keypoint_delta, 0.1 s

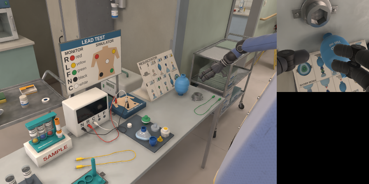R 493 720 1434, -62 78 13, -61 -36 -71, 38, tips 0 -34 160, 15 27 161, -15 26 160. Base. Camera 862, 1 50 86, 100 -2 0

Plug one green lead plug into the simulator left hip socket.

R503494498517510487518515511t500506499i500497500m500497500 B500500500
